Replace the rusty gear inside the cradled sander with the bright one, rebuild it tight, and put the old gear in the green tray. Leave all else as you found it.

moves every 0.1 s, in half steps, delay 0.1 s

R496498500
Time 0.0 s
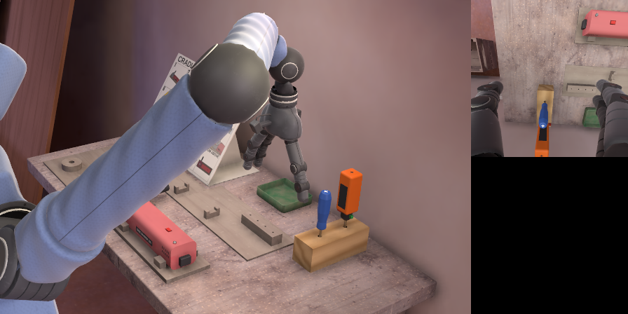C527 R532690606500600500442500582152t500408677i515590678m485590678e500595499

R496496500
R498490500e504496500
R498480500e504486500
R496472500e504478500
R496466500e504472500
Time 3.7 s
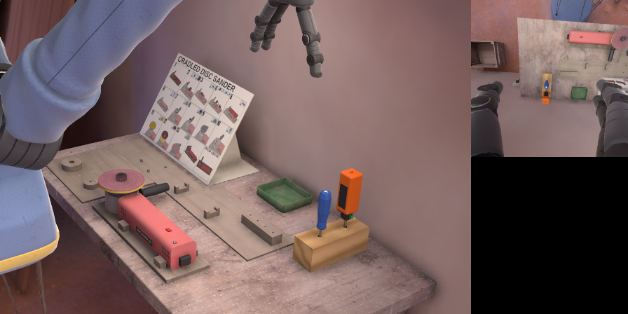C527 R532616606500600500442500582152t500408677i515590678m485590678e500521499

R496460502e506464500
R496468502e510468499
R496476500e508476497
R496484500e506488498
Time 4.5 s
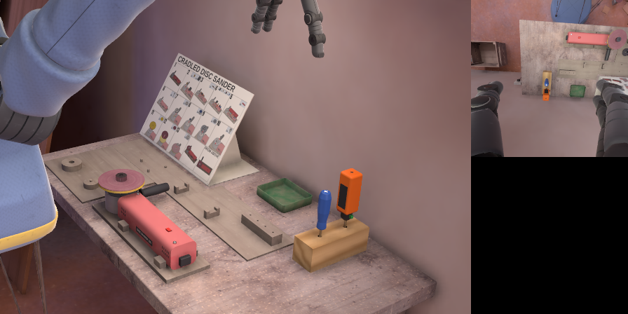C527 R532608606500600501442499582152t500408677i515590678m485590678e500513499

R496496500 B498515519
B496529536
B494539548
B494541550
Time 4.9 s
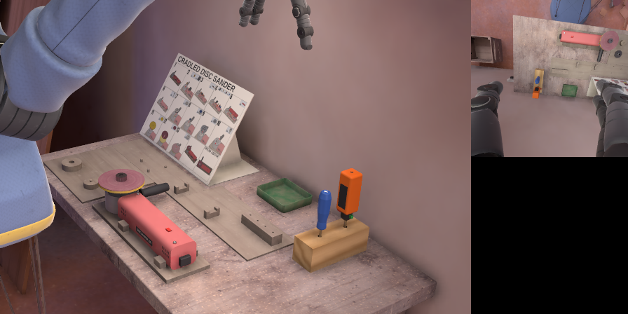C527 R520608629499600501435499576152t500408677i515590678m485590678e498513520

B495534542
B497520525
hold
hold
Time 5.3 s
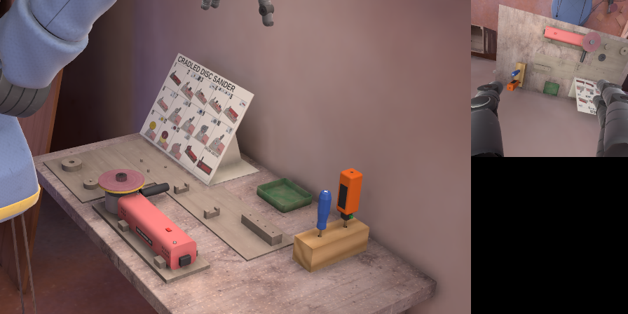C527 R506608649500600500429500570152t500408677i515590678m485590678e495513536

hold
hold
hold
hold
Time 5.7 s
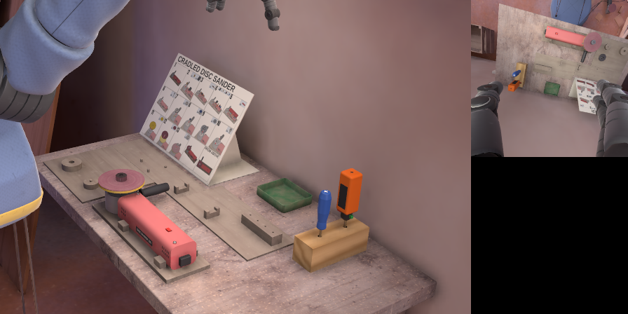C527 R508608648500600500429499570152t500408677i515590678m485590678e495513538

hold
hold
hold
hold
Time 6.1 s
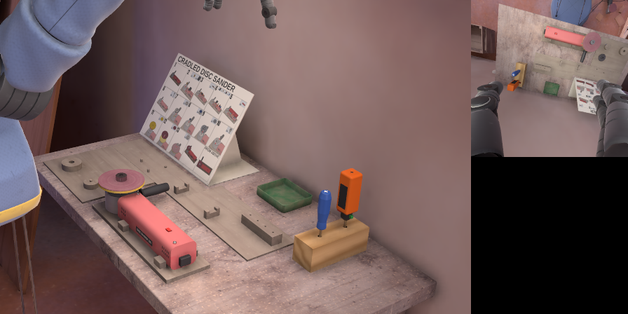C527 R508608647500600501429499571152t500408677i515590678m485590678e495513537

hold
hold
hold
hold
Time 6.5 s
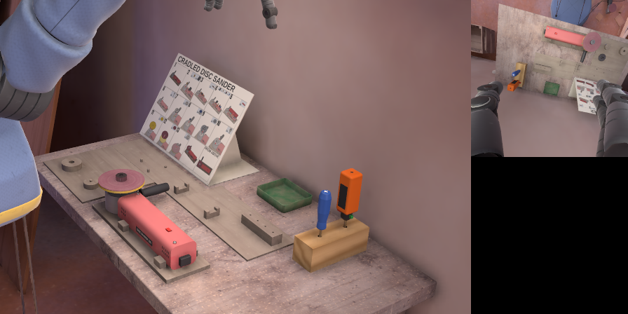C527 R508608648500600500429500571152t500408677i515590678m485590678e495513537

hold
hold
hold
hold
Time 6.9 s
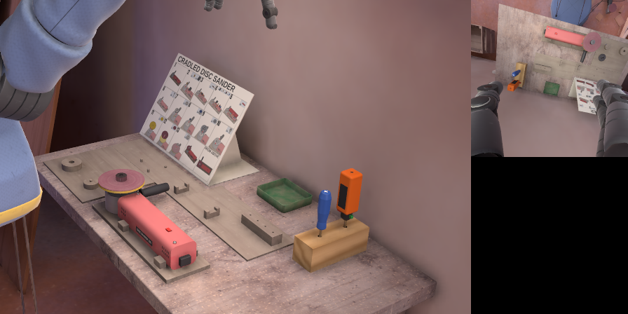C527 R508608648500600501429499571152t500408677i515590678m485590678e495513537

hold
R480516505500502500500t500505500i500495500m500495500
R463538511500506500500t500512500i500488500m500488500
R445564518500512500500t500512500i500489500m500489500
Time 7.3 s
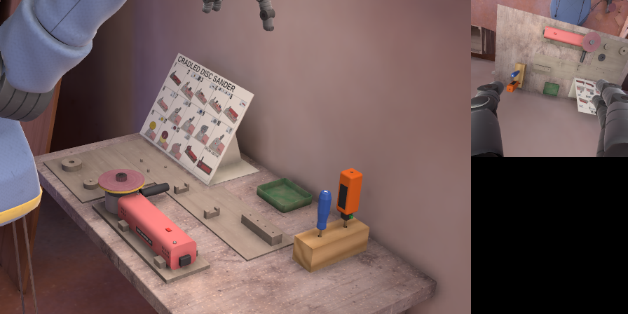C527 R504612649500600500431500572148t500414677i515584679m485584679e497515538

R431582523500516500500t500510499i500489499m500489499e534530528
R422594528500520500500t500507500i500489500m500489500e535530538
R416598528502522500500t500506500i500489500m500489500e537534545
R414600528502526500500t500506500i500488500m500488500e540538553
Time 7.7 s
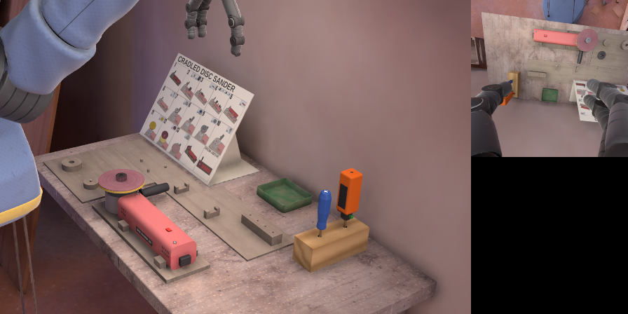C527 R490632654501600500441501581122t500425677i515570678m485570678e503520547

R414600528502528500500t500507500i500489500m500489500e537540564
R414600528502530502500t500507500i500489500m500489500e533540572
R416600528502530502500t500508500i500488500m500488500e530542578
R416600528502530502500t500508500i500488500m500488500e526544588
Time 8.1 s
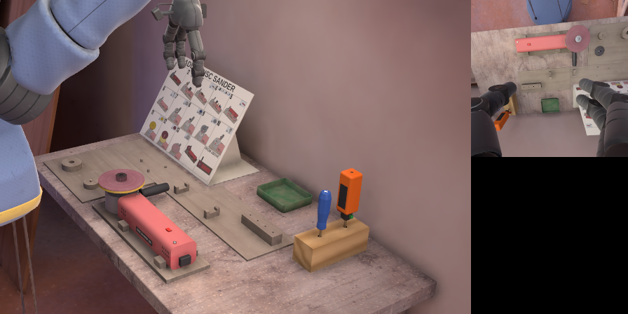C527 R472653660501600500460501592099t500434677i515556678m485556678e508527565

R416600526502530502500t500509500i500488497m500488497e521548597
R414600528502530502500t500509499i500488490m500488490e515550603
R416602528502530500500t500509499i500487484m500487484e510556610
R418604528502528500500t500509500i500489486m500489486e506562614
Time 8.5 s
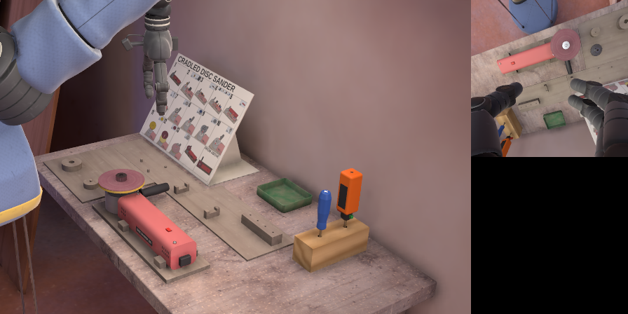C527 R457672665500600499479501598075t500444676i515541672m485541672e510533582

R422606526502524502500t500512493i500490491m500490491e504568614
R425608523502522502500t500512489i500497497m500497497e500576614
R433612521502520500500t500512485i500497499m500497499e496584611
R443612518502512500500t500512488i500497500m500497500e495588599
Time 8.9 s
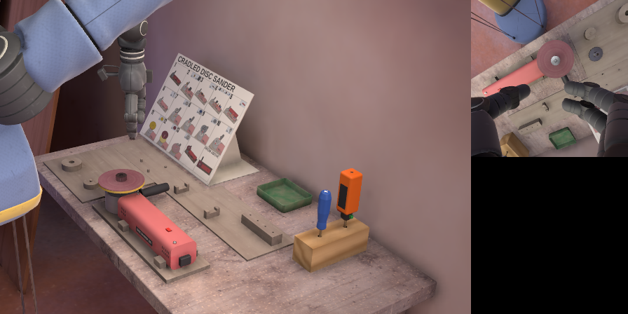C527 R440699670500600499499501600048t500460666i515531660m485531660e508550614

R457606513502506500500t500510493e498588582
R474586508t500505500i500499500m500499500e504574556
R488562503t500499503i500495498m500495498e508556531
R496532500t500494501i500499500m500499500e509530511
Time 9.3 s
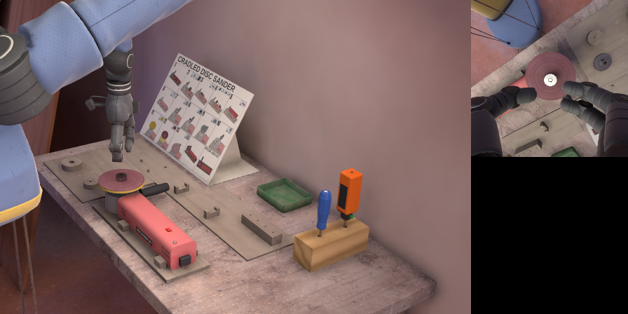C527 R434717672500600499501501600037t500468661i515528660m485528660e506565628

Rt500504498i500499500m500499500e506512502
Rt500504498i500501501m500501501
Rt500505498
R496498500
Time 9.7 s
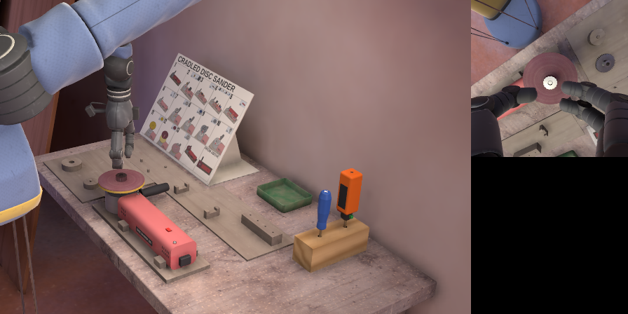C527 R434719672500600500501500600034t500471659i515527660m485527660e507566629

hold
R496498500
R494496500
hold
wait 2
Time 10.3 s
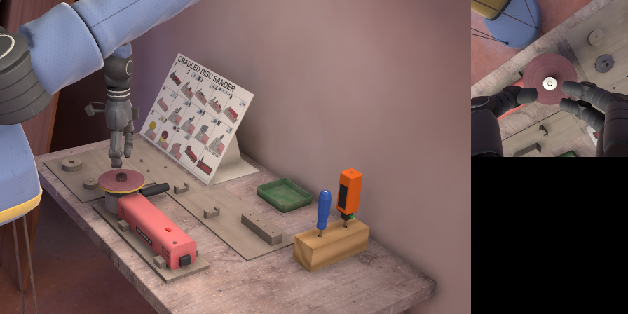C527 R434719672500600500501500600033t500471658i515527660m485527660e506566629

R498516500500496500500
R498534500500490500500
R498548500500486500500e507540516
R498552500500488500500e505542518
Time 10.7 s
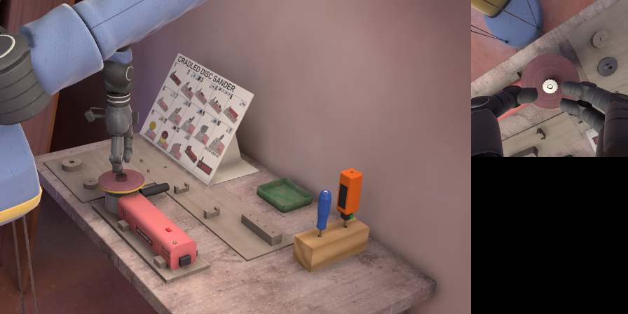C527 R434725673500600500495500600033t500471658i515527660m485527660e507571631

R498546498500492500500e511550511
R498532498e518548501
R498516498e514532497
Re506514498
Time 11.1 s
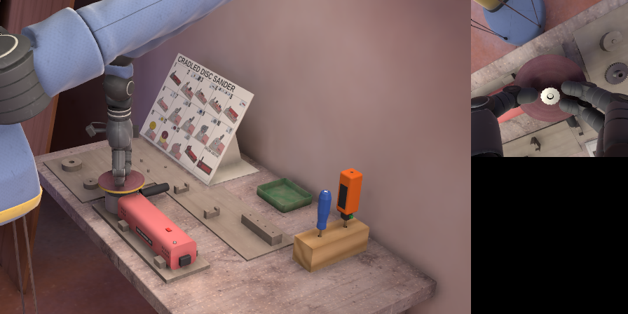C527 R434733672500600500491500600033t500471658i515527660m485527660e509580633

hold
Rt500503500i500496500m500496500
Rt500504500i500495500m500495500
Rt500504500i500495500m500495500
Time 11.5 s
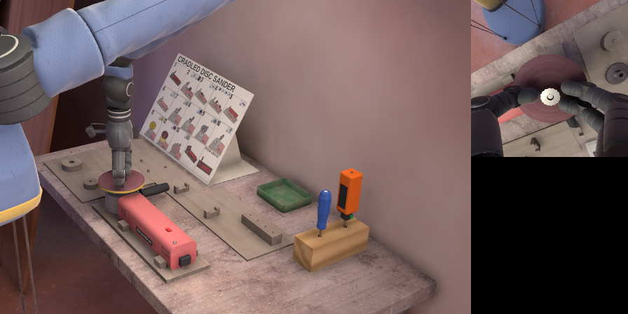C527 R434733672500600500491500600028t500473658i515524660m485524660e509580633

Rt500503500i500495500m500495500
Rt500503500i500495500m500495500
Rt500498500i500495500m500495500
Ri500495500m500500499
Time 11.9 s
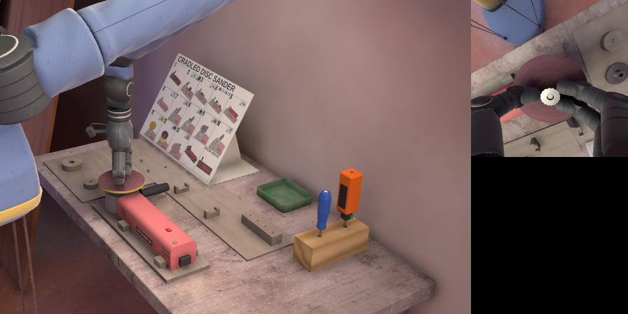C527 R434733672500600500491500600022t500474659i515518661m485520661e509580633

Rt500503499i500498499m500497499
Rt500511495i500493496m500491496
Rt500518491i500488493m500486493
Rt500514493m500487494
Rt500512494i500490494m500488494
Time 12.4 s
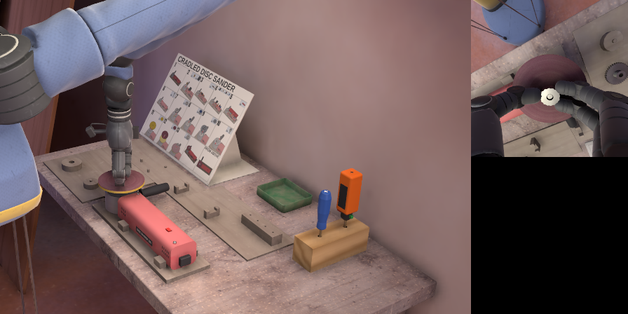C527 R434733672500600500491500600018t500478658i515517660m485519660e509580633

Rt500514493i500488493m500487493
Rt500515492i500487493m500485493
Rt500516491i500486492m500484492
Rt500518491i500484492m500483492
hold
R496494500
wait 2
R498494500500486500500
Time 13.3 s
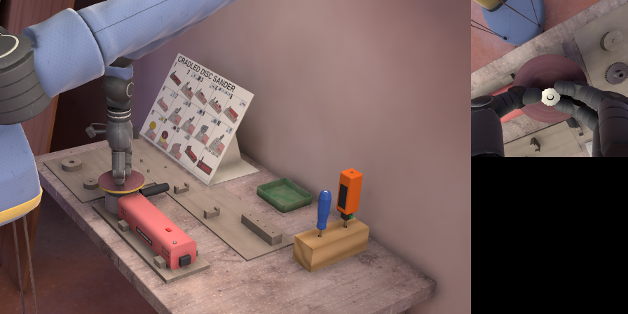C527 R434733672500600500491500600017t500478658i515516660m485519660e509580633

R498494500500468500500
R498494500500448500500e494488500
R496494500500434500500
R496494500500418500500e488484505
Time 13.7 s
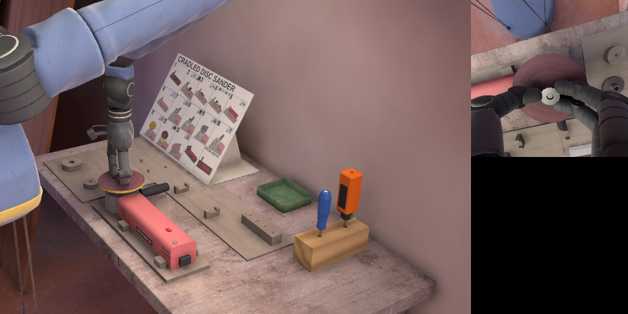C527 R434733672500600500459500591016t500478658i515517660m485517660e508578634

R496494500500406500500
R496494500500402500500e486478505
R498494500500402500500
R498494502500400500500e482476507
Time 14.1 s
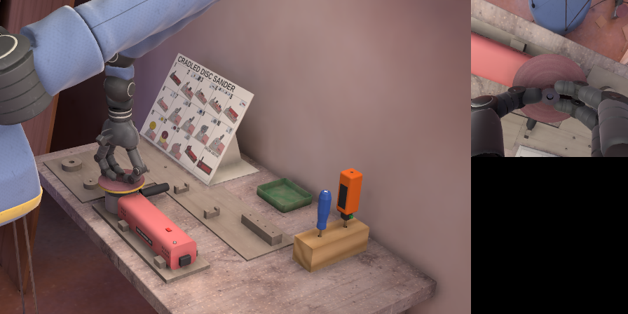C527 R434733672500600500410500543016t500478658i515516660m485517660e505574635

R498494502500400500500
R496494502500402500500t500513493i500489494m500489494
R496494502500402500500t500504498i500496498m500496498e484480507
R496494502500402500500t500499500i500501500m500501500
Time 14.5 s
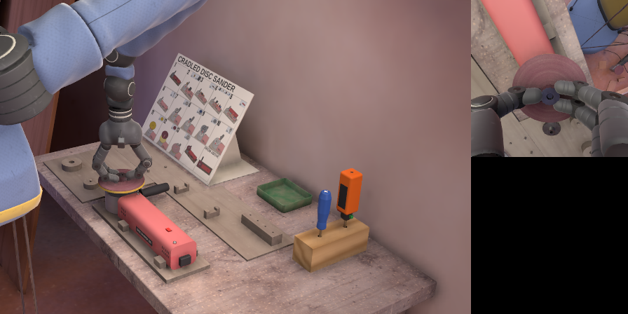C527 R434733673500600500402499481016t500478658i515517661m485517660e502571636

R496494502500402500500i500499500m500500499e480476507
R496496502500402500500t500501500i500499500m500499500
R496496502500402500500i500498499e482480507
R498496502500402500500t500502499m500499500
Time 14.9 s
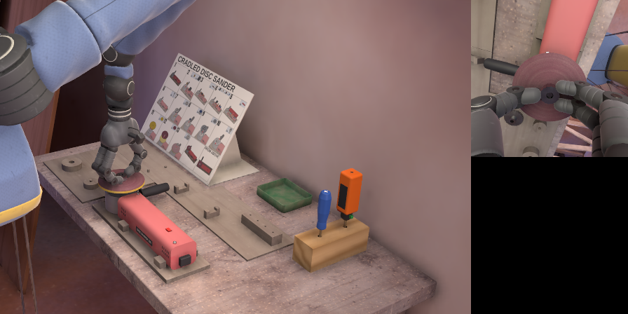C527 R434732673500600500447500415020t500476659i515519662m485518661e497565639

R496498502500402500500e483482509
R496498500500402500500t500502499i500496498m500499499e481480509
R496496502500402500500i500495498m500498499
R496496502500404500500t500502499e482482507
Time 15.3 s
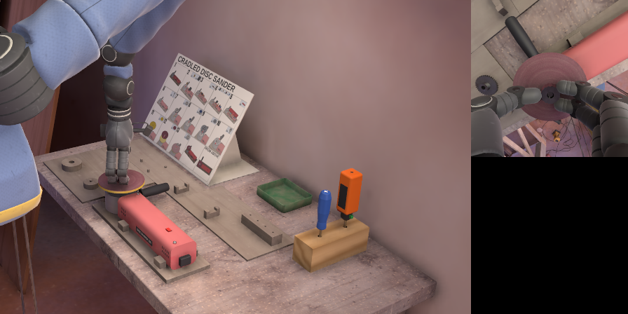C527 R434732673500600500516500401020t500477659i515520662m485518661e492560641

R496498500500402500500i500494497e480482507
R496498500500402500500t500503498m500497498e480480507
R496496502500402500500i500493497
R496496502500402500500i500493497e480480507
